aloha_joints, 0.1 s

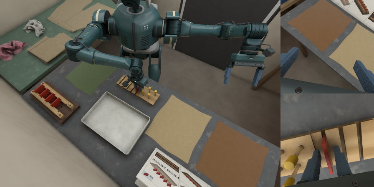R joints 104 8 -103 101 -77 77 -61, 367 43 842, -1 0 -100, -48 -88 0, 26. L joints 132 97 -96 104 88 -84 7, 422 520 1050, 67 0 -74, 0 -100 0, 110. Torso joints 265. Base. Camera 815 136 1576, -49 -9 -87, -12 99 -4
[2.307, 1.688, -1.682, 1.818, 1.542, -1.462, 0.129, 1.00, 1.823, 0.132, -1.793, 1.762, -1.349, 1.344, -1.070, 0.24, 0.265, 0.000, 0.000, 0.000]

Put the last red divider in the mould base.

[2.307, 1.688, -1.682, 1.818, 1.542, -1.462, 0.129, 1.00, 1.823, 0.132, -1.793, 1.763, -1.348, 1.344, -1.070, 0.02, 0.265, 0.000, 0.000, 0.000]
